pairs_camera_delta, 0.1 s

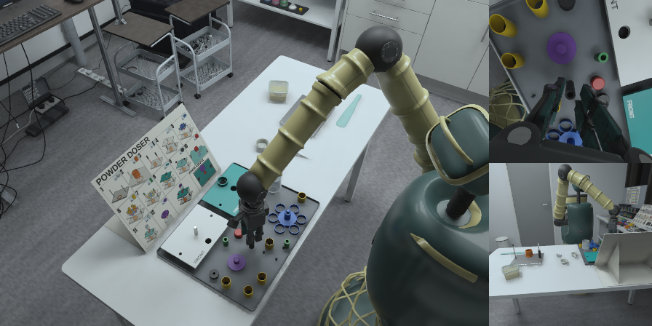R 22 220 1281, 0 67 74, -39 -69 62, 27. Base. Camera 1185, -1 -67 -75

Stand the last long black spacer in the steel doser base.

position x=+0 y=+11 z=+13 | base forward=+0 left=+0 turn_left=+0.0
